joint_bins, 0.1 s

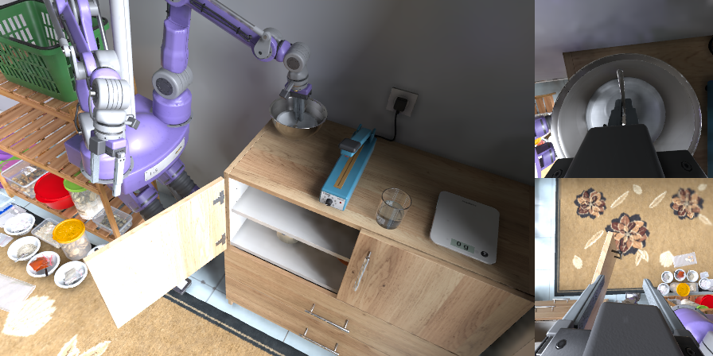R joints 33 -39 87 -13 73 67, 138 -370 971, -4 -34 -94, -99 11 0, 70. L joints 5 2 103 -8 75 85, 413 254 905, 8 16 -98, 100 -4 7, 5. Torso joints 233. Camera 780 -811 1673, -29 66 -69, 89 45 5

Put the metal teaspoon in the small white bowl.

128 128 128 128 128 128 222 128 128 128 127 128 129 64 128
